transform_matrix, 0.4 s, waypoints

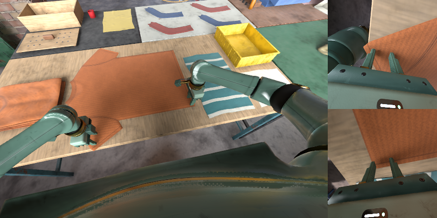R 460 -233 824, 0 1 -100, 100 1 0, 39. L 348 271 822, 0 -1 -100, 100 0 0, 39. Base. Camera 119 -13 1391, 48 -10 -87, -20 -98 0
right matrix: -0.008 1.000 -0.002 0.460 1.000 0.008 0.013 -0.233 0.013 -0.002 -1.000 0.824; gripper: 0.039
left matrix: 0.003 1.000 -0.004 0.348 1.000 -0.003 -0.011 0.271 -0.011 -0.004 -1.000 0.822; gripper: 0.039
base: 0.000 0.000 0.000

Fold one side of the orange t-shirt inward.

right matrix: -0.008 1.000 -0.001 0.461 1.000 0.008 0.013 -0.233 0.013 -0.001 -1.000 0.816
left matrix: 0.003 1.000 -0.003 0.348 1.000 -0.003 -0.011 0.271 -0.011 -0.003 -1.000 0.814
